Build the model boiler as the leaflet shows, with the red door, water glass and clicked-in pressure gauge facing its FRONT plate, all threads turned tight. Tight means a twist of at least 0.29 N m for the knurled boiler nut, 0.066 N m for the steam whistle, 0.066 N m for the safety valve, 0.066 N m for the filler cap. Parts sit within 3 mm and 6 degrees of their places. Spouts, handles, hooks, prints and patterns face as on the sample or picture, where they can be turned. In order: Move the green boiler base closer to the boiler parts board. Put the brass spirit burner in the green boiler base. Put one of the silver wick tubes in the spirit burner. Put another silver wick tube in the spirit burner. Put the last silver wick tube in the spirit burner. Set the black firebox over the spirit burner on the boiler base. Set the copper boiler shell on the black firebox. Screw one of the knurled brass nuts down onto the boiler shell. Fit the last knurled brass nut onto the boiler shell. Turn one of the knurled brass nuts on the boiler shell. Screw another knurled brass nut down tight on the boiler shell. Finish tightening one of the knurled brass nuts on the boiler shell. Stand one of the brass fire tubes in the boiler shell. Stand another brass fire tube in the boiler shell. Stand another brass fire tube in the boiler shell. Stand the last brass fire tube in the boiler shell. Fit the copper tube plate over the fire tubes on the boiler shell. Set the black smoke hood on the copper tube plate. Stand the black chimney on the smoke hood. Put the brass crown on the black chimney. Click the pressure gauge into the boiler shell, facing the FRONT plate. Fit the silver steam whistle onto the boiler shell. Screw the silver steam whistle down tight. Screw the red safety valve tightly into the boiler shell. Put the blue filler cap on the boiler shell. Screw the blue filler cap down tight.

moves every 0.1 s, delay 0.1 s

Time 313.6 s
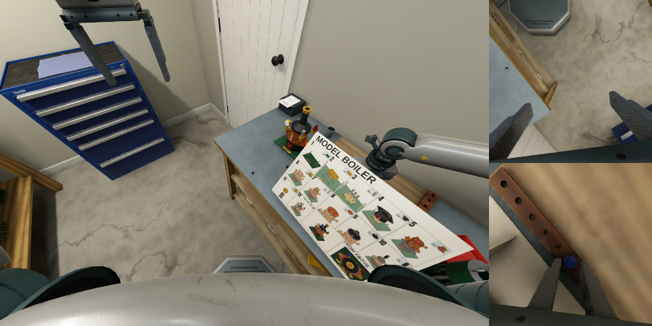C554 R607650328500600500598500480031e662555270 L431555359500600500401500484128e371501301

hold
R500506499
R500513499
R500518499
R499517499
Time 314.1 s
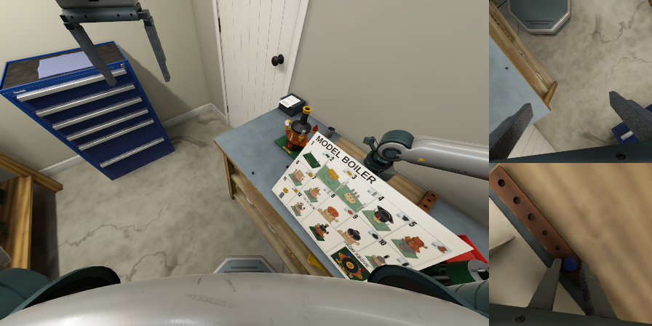C554 R607652328500600500598500480031e662556270 L431555359500600500401500484128e371501301

R500511500
hold
hold
R499499498500500500495
hold
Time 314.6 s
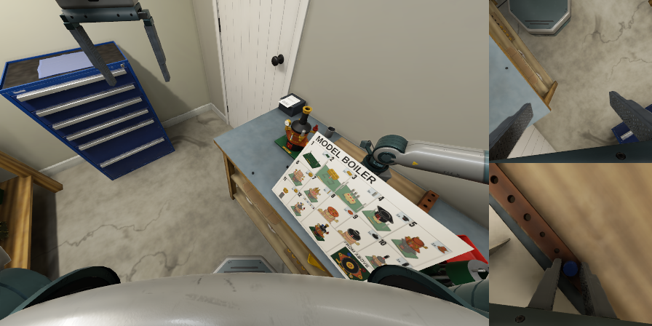C554 R607657329500600500598500480028e662557272 L431555359500600500401500484128e371501301

R499499499500500500495
hold
R500499499501500500495
hold
R500499499500500500495
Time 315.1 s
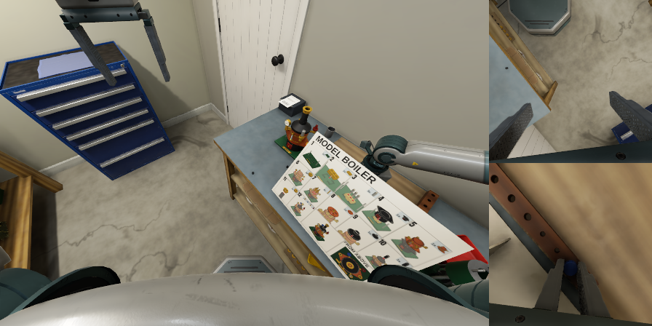C554 R607657328500600500598500480022e662557272 L431555359500600500401500484128e371501301

hold
hold
hold
R499489499
R499477499
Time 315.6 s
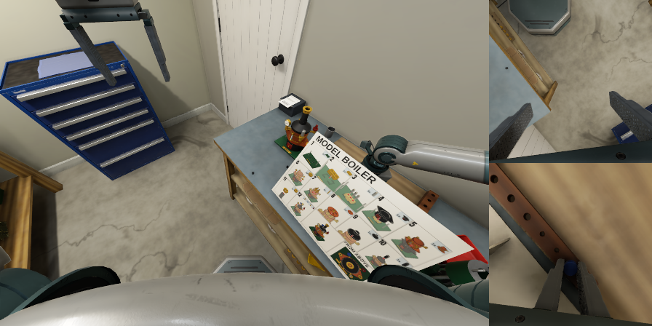C554 R607657328500600500598500480022e662557271 L431555359500600500401500484128e371501301

R499459499
R499446500
R499438500
R498437502
R495443509500499500500e498484508
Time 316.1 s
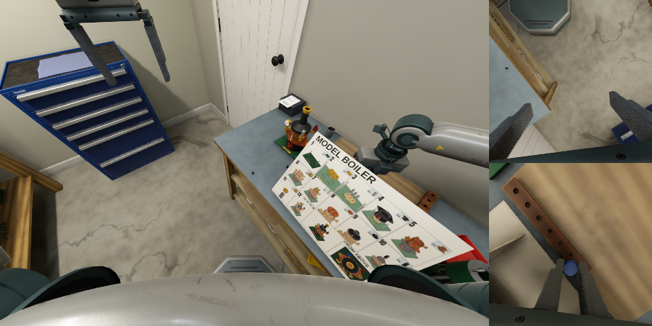C554 R607636329500600500598500480022e663553267 L431555359500600500401500484128e371501301

R491451519500498500500e493484521 Le502498502
R484461535500495500500e486485538
R478467549500493500500
R474470558500492500500
R472470563500492500500
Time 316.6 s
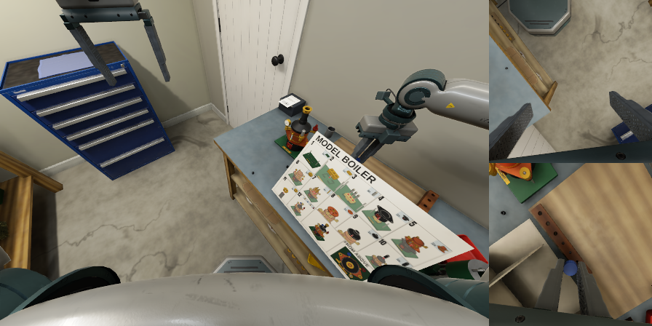C554 R601616343500600500599500487022e660546278 L431555360500600500401500484128e371500301

R471470564501492500500
R471470565501491499500e459485559
R471470565501491499500e456483555
R471471565501491499500e451483554
R470474566501491500500e448486550
